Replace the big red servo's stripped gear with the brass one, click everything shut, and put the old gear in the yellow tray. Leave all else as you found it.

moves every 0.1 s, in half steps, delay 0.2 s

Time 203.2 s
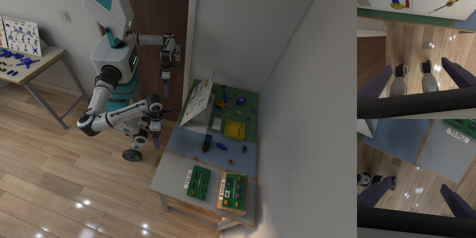C553 R475698366500600500496500400128e405653352 L482707469500600500495500400128e484653543

hold
R500494500 L500494500
R500480500e500482500 L500480500e500482500
R500464500e500464500 L500464500e500464500
R500452500e500454500 L500454500e500454500
R500452500e502454499 L500452500e500454500
R500454500e500456500 L500454500e500456500
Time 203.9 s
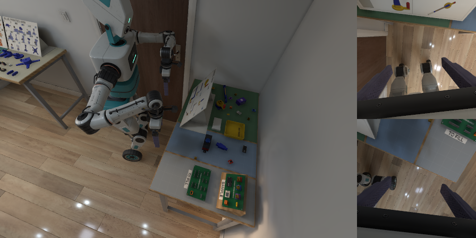C553 R475691366500600500496500400128e405646352 L482700469500600500495500400128e484647543

R500466500e498460501 L500466500e500460500
R500484500e497476499 L500484500
hold
hold
hold
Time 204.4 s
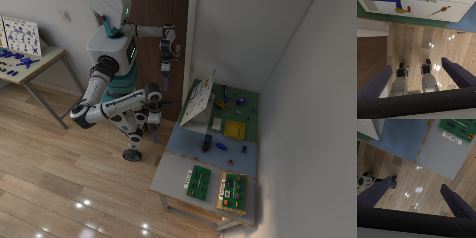C553 R475684366500600500496500400128e405638352 L482692469500600500495500400128e484639543

hold
hold
B500500496
B500500488
B500500477
R497500499 B500500467
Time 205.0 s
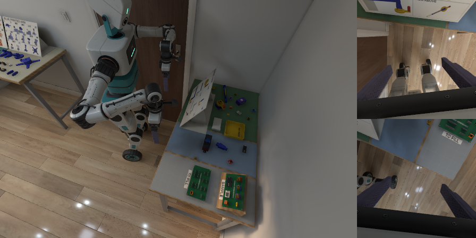C553 R475684366500600500495500400128e404638352 L482692469500600500495500400128e484639543

L499500498 B500500457
B500500448
R499500498 B500500441
L499498498 B500500435
B500500429
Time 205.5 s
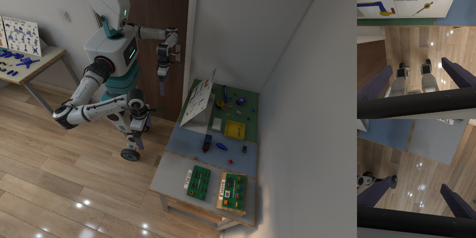C553 R457684355500600500482500402128e385639352 L478692456500600500481500402128e490639529

R497500500 B500500425
B500500422
B500500421
B500500421
B500500422
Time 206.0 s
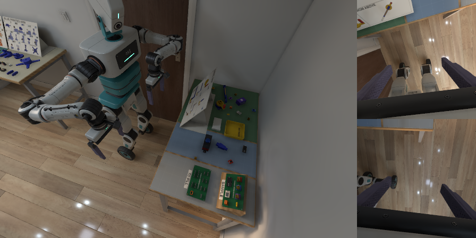C553 R413684342500600500453500412128e340639362 L464692432500600500453500412128e497639495

B500500425
B500500429
B500500434
B500500441
R502500501 B500500449
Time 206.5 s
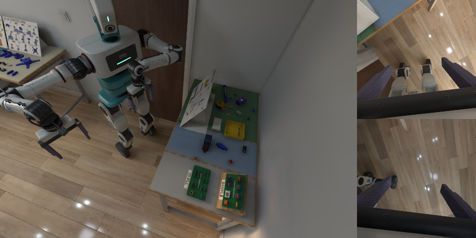C553 R374684341500600500432500427128e312639377 L446692415500600500432500427128e496639470

B500500458
R503500499 B500500467
B500500477
L502500501 B500500487
R504500501 B502500496
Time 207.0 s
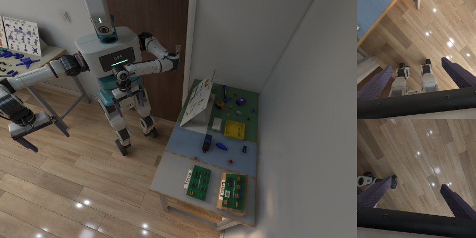C553 R347684347500600500420500440128e292639393 L432692407500600500420500441128e490639452

B510500500
R502500499 L502502500 B522500500
B534500499
B545500499
B553500500
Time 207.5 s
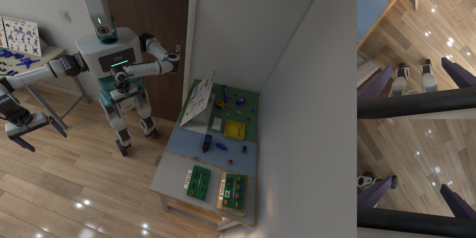C553 R348684343500600500418500442128e295638388 L433692401500600500418500443128e494639443

B559500499
B563500499
B564500499
B563500499
B559500499
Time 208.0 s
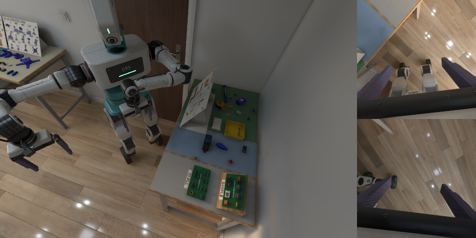C553 R364684321500600500418500442128e310638368 L449692378500600500418500443128e509639422

B553500499
B545500500
B535500500
B524500500
B512500499
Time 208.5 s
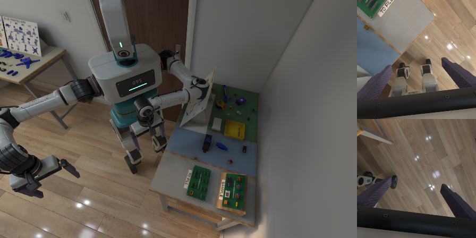C553 R381684295500600500418500443128e327638343 L467693353500600500418500443128e526639396

B504500503
B503500513
B507500526
R505500497 B511500538
B515501549
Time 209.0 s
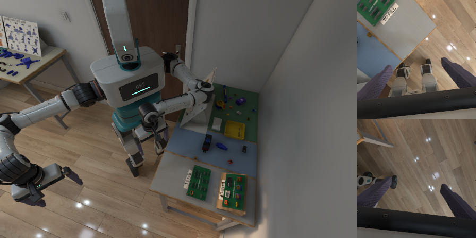C553 R387684289500600500419500442128e333638336 L472692348500600500419500442128e531639392

L502500501 B518501559
B519501566
R503500499 B520501572
L502500501 B521501575
B522501575
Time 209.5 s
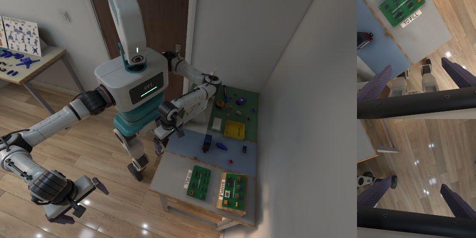C553 R421684277500600500432500427128e359638312 L493692351500600500432500427128e542639406

R502500501 B522502574
B520502570
B518501565
B516501557
B513501547
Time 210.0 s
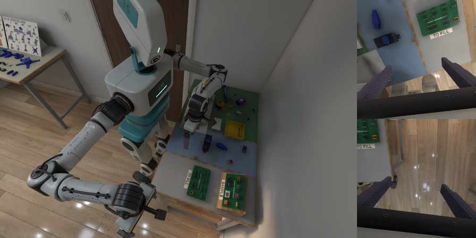C553 R478684272500600500457500410128e411638285 L524692364500600500457500410128e555639434

R499500499 L499500499 B510500535
B507500523
R496500498 B503500511
R496500498 L499500498
hold
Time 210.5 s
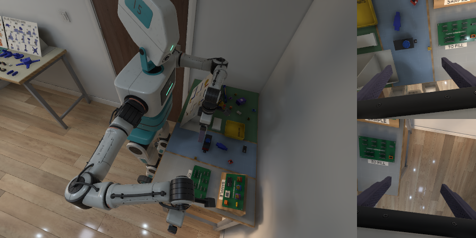C553 R503684275500600500470500405128e431638280 L536692373500600500470500405128e557639444

hold
hold
E501500
E514507
E541522
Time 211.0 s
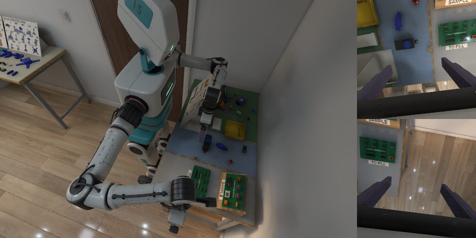C553 R503684275500600500470500405128e431638280 L536692373500600500470500405128e556639444

E574539
E600553
E608557
E597551
E567535
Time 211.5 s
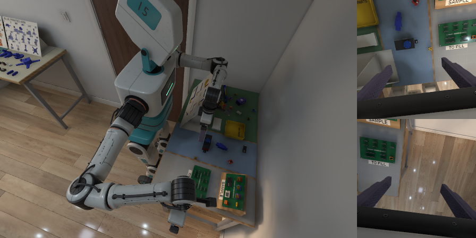C553 R503684275500600500470500405128e431638280 L536692373500600500470500405128e556639444

hold
hold
hold
hold
hold
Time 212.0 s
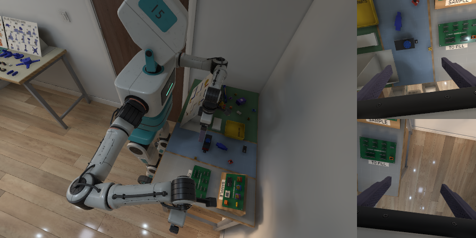C553 R503684275500600500470500405128e431638280 L536692373500600500470500405128e556639444

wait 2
Le500482504
Le498454508
Le494436508
Le492440508
Le488440505
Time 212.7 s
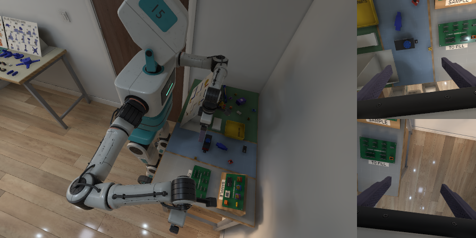C553 R503684275500600500470500405128e431638280 L536693373500600500470500405128e556631445

Le486444503
hold
hold
hold
L502500500500502500460
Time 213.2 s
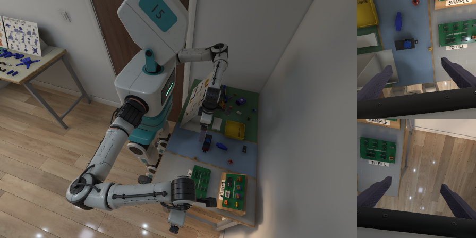C553 R503684275500600500470500405128e431638280 L536692373500600500470500405128e554620446

L504508502500516500460
L508516504500530500460e504510504
L510520503500536500460e504510506
L512520503500538500480
L512520503500538500500
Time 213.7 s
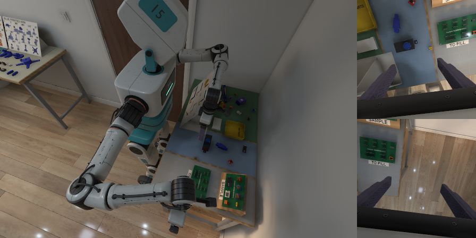C553 R503684275500600500470500405128e431638280 L537695373500600500456500410085e554622446

L512518503500538500500
L512518503500538500500
L512518503500538500500
L510520503500536500500
L512520503500536500500
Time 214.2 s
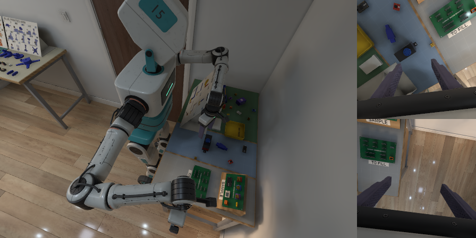C553 R503684275500600500470500405128e431638280 L540700374500600500427500432076e556627448

L512520503500538500500e504510508
L510520505500538500500e504510508
L510518503500538498500e504512508
L512518503500538498500e502510504
L512520503500536500500
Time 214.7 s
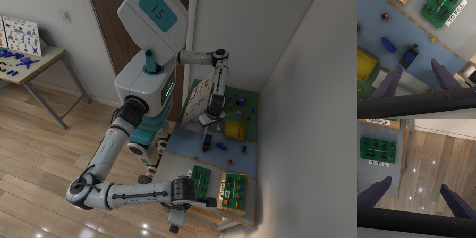C553 R503684275500600500470500405128e431638280 L543705375500600500408500462076e557631449

L512520503500536500500
L512520503500538500500
L510518503500538500500
L510520503500536500500
L510520503498536500500
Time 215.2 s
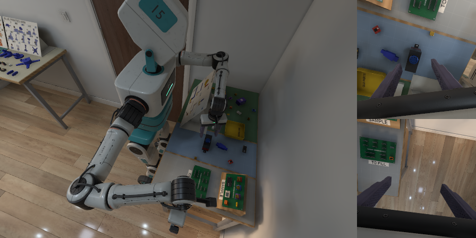C553 R503684275500600500470500405128e431638280 L547711376500600500400500497076e558635450

L508520504498538500500
L504520502500536500500e500504498
L502512500500522498500e500500498
hold
L500500500500500500500
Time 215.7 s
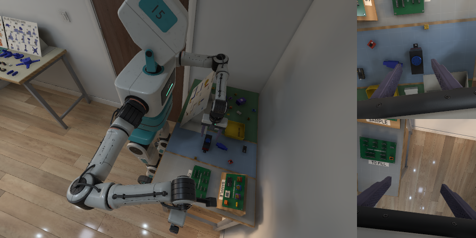C553 R503684275500600500470500405128e431639280 L549716377499600500404500528076e559638451

hold
L500500500
L500504500500500500467
L500526502
L500548502
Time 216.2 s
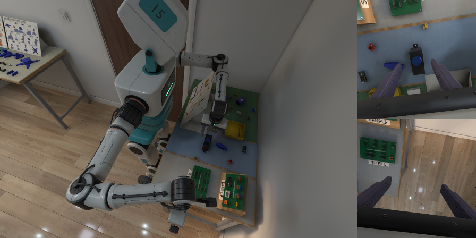C553 R503684275500600500470500405128e431638280 L549716377500600500405500531076e559638451

L498552502
L498544500
L500526500
hold
hold
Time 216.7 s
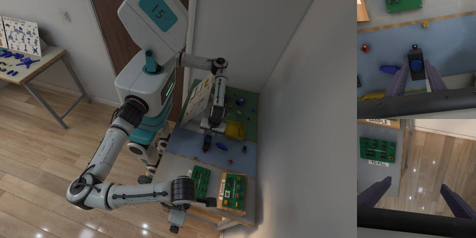C553 R503684275500600500470500405128e431638280 L548726377500600500405500531043e559644450

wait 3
L500500500500498500460
L500500500500498500460
L500500500500500500460
hold
L500500500500500500461
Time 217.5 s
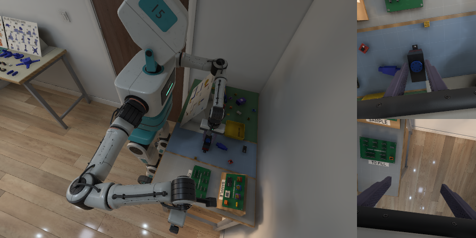C553 R503684275500600500470500405128e431638280 L548727377500600500405500530043e559644450

hold
hold
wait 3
L500486500
L502474494
L510472469
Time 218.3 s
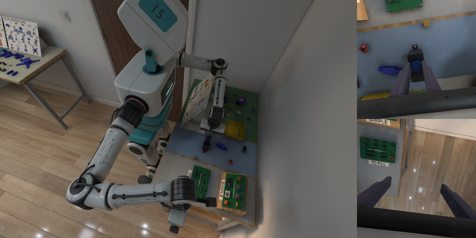C553 R503684275500600500470500405128e431638280 L548727377500600500405500531028e559644450

L519490445e483498447
L524524428e474518427
L526556426e468538428
L521582445e468552442
L514592465e471556458
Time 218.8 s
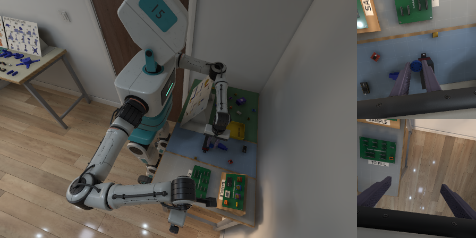C553 R503684275500600500470500405128e431638280 L553727365499600501405499531028e555644441

L507578484e481544477
L502554496
L500526500
hold
hold
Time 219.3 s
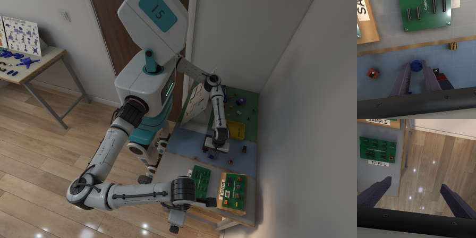C553 R503684275500600500470500405128e431638280 L555746358500600500405500531028e549656430

hold
L500502502500500500515
hold
hold
hold
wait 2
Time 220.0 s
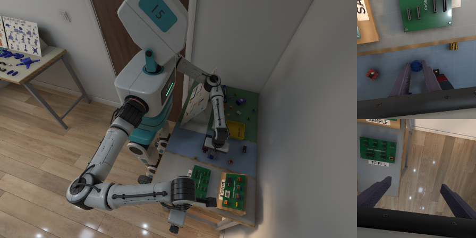C553 R503684275500600500470500405128e431638280 L555746358500600500405500531030e549657430

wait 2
L500464500500500500513
L498430504
L495416520
L489422543e531446548
Re500500500 L484440565
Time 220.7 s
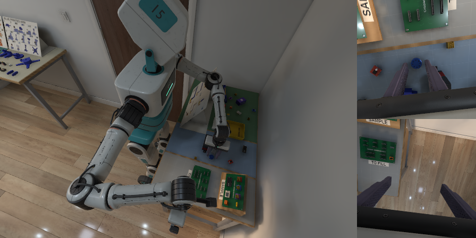C553 R503684275500600500470500405128e431638280 L555738359500600500405500531043e550653432

L479464581
L481492577
L484520565
L490538537
L497546512
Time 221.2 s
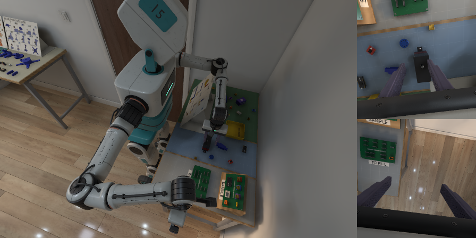C553 R503684275500600500470500405128e431638280 L551725376501600499405501531056e558642449

L498532502
hold
L500500500
hold
L500500500500500500460
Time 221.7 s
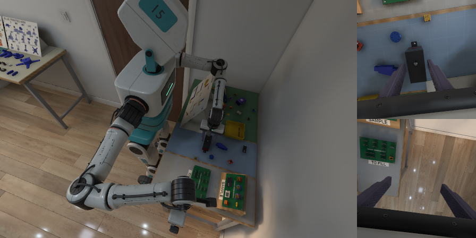C553 R503684275500600500470500405128e431638280 L549733380500600500405500531056e559646453

L500500500500500500460
L500500500500500500460
hold
L500500500500500500460
L500500500500500500490
L500500500500500500490
L500500500500500500490
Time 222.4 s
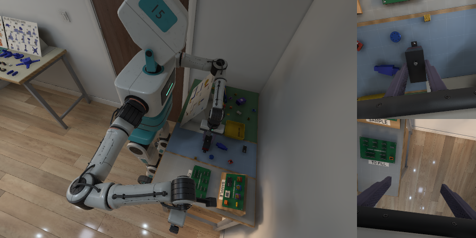C553 R503684275500600500470500405128e431638280 L549733380500600500405500531041e559646453

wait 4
L500488500
L500470500
L500438498
L492422498
L459458490
L429502482
L415538479
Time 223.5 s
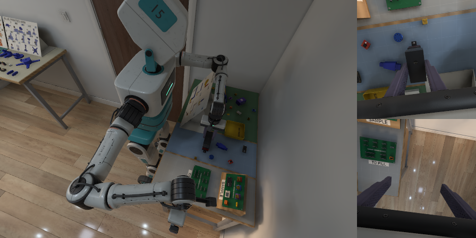C553 R503684275500600500470500405128e431638280 L546721379500600499405500530041e559640453

L421560481e485524453
L441578485e486534461
L465584490
L484568495
L496546500
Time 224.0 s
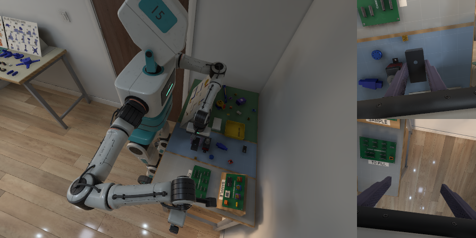C553 R503684275500600500470500405128e432639280 L529735375500600500405500531041e556646443

L498522502500502500500
L500506500
hold
hold
L500502500500500500515
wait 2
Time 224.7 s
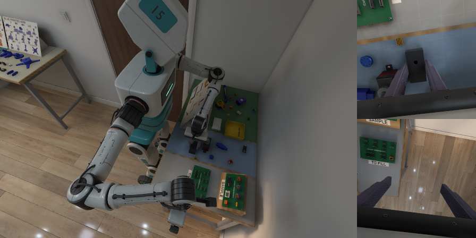C553 R503684275500600500470500405128e432639280 L528744375500600500405500531041e555652441

hold
hold
hold
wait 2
L504462500500500500465
L514424501
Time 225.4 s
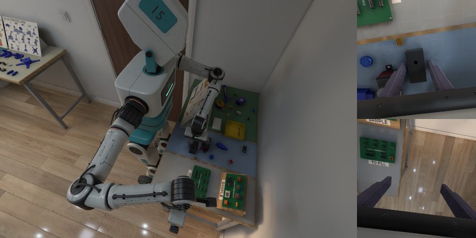C553 R503684275500600500470500405128e432639280 L528744375500600500405500531056e555652441

L542420505
L573436510
L589448511e512470535
L585464509e508474526
L552502505e505500514
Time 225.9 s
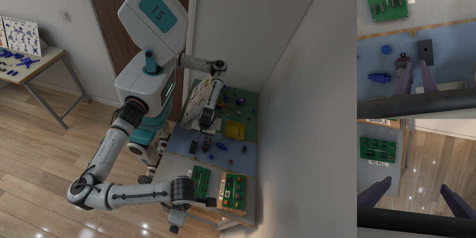C553 R503684275500600500470500405128e431638280 L542726376500600500405500531021e558643448

L518536503e500522500
L502534500
hold
hold
hold
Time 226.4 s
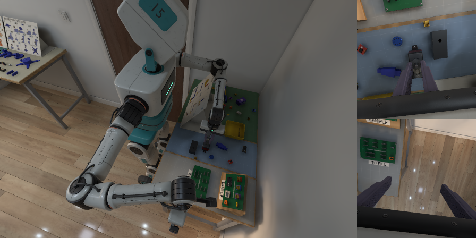C553 R503684275500600500470500405128e431638280 L548730377500600500405500531021e558644450

L500500500500500500479
hold
hold
hold
hold
hold
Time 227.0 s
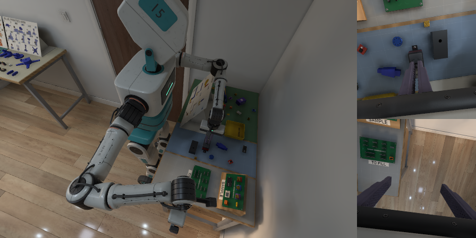C553 R503684275500600500470500405128e431638280 L548730377500600500405500531007e558644450

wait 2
L500476500
L498454496
L490454471
L480472441
L478512429
L480550435e472526434
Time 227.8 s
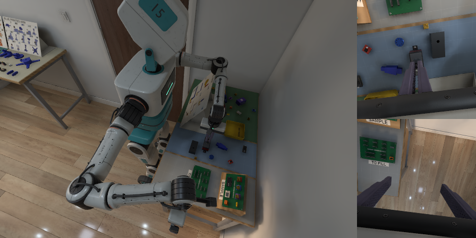C553 R503684275500600500470500405128e431638280 L547722373500600500405500531006e557641444

L488574459
L495580482
L500564496
L500544500
L500522500
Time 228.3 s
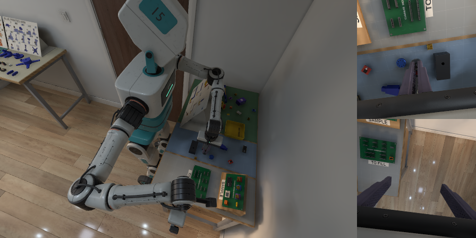C553 R503684275500600500470500405128e432639280 L543737361499600501405499531006e551651433

hold
hold
L500502500500498500515
hold
L500502500500500500500
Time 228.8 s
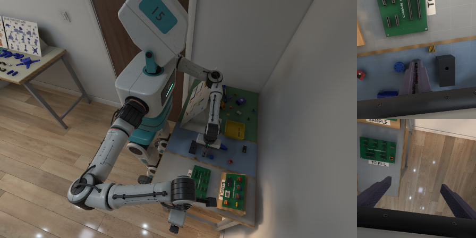C553 R503684275500600500470500405128e432639280 L543741361500600500405500531006e551653433

hold
hold
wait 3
L502466504
L505434512
L512434539
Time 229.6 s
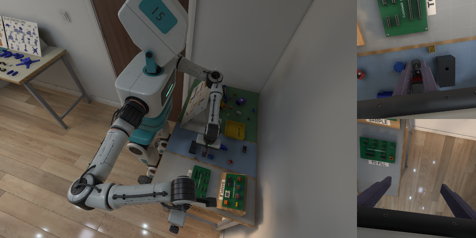C553 R503684275500600500470500405128e432639280 L543741361500600500405500531021e551653433

L520454569
Re500500500 L529472584e531470582
L529486584
L517516557
L508540526
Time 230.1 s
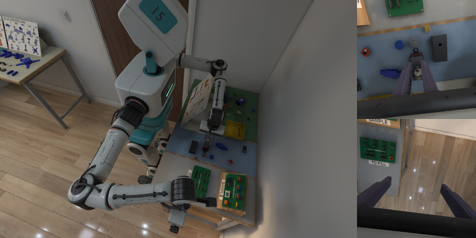C553 R503684275500600500470500405128e432639280 L548727377500600499405501531021e558644447

L500534506
L500512500
hold
hold
L500500500500500500479
hold
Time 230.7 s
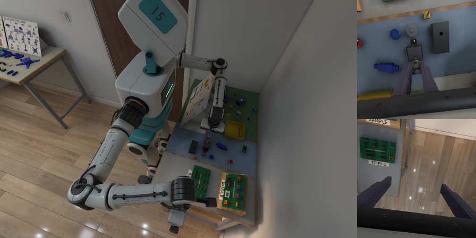C553 R503684275500600500470500405128e432639280 L550732382500600500405500531021e560646454

hold
hold
hold
hold
L500476500
L506452500
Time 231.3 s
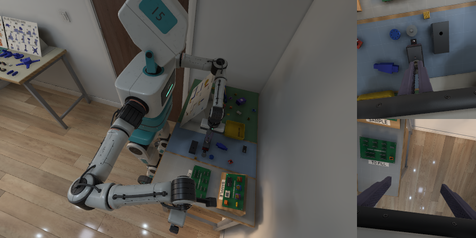C553 R503684275500600500470500405128e432639280 L550732382500600500405500531008e560646454

L530450506
L561462512
L582480523e504486528
L590496533
L589506543
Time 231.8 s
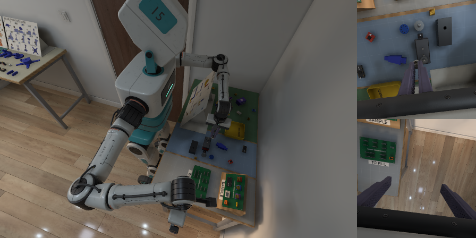C553 R503684275500600500470500405128e432639280 L559722384500600500405500531008e560642457

L583512551
L580516557
L580514557e502506536
L580514557e502506528
L578518557e499506524
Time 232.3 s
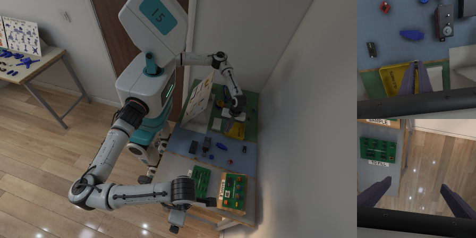C553 R503684275500600500470500405128e432640280 L584725399499600500405499531008e561644469

L565530550e499516518
L550536537
L527526518
L508508506
L500500500
